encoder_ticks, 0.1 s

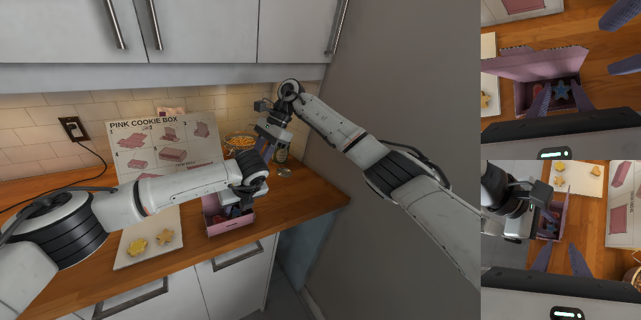R joints 83 29 -55 62 -87 105 -63, 570 -160 150, -5 42 -91, 99 13 0, 40. L joints 84 -7 -86 74 -121 92 87, 528 -93 34, 41 6 -91, 13 -99 0, 49. Torso joints 373. Base. Camera 158 -21 455, 83 -20 -52, -23 -97 0
2997,2374,1422,2753,1053,3237,1335,40,3006,1971,1067,2894,668,3094,3041,49,373,0,0,2048

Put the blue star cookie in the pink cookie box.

2997,2374,1422,2753,1053,3237,1335,40,2998,1971,1061,2893,662,3087,3043,59,373,0,0,2048
